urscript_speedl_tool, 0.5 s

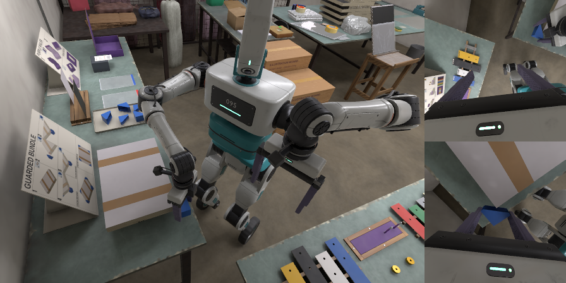R -51 805 455, 0 100 0, 38 0 93, 77. L 210 534 359, 0 100 0, -76 0 64, 128. Base. Camera 904, 5 70 71, 100 -7 0

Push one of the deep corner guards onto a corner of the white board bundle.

speedl(in_tool([0.073, 0.000, 0.001, 0.00, 0.00, 0.00]), a=5) # right
rq_move(122) # right
speedl(in_tool([0.000, 0.000, 0.000, 0.00, 0.00, 0.00]), a=5) # left
rq_move(0) # left
set_base([0.000, 0.000, 0.000])
